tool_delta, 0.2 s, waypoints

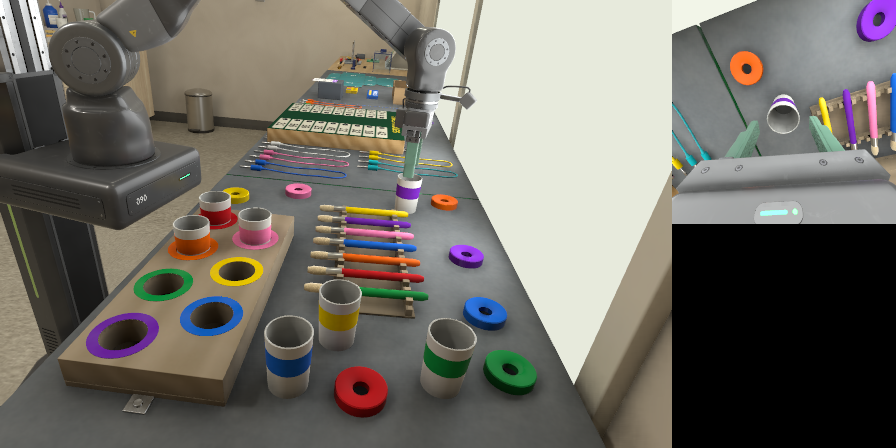R 177 280 835, 0 100 0, -30 0 -96, 72. Camera 382, 3 46 89, 100 -7 0

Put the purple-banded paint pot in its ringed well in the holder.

R500500525500500500500
